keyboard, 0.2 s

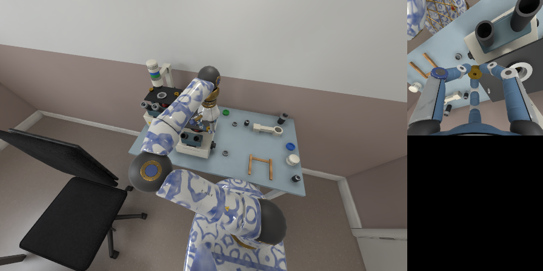R 24 510 387, 3 100 -6, -30 6 95, 20, tips 0 -17 145, 15 9 145, -17 9 146. Base. Camera 718, 0 83 56, 100 0 0

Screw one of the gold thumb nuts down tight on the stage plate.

> a29 r7 w26 q8 x15
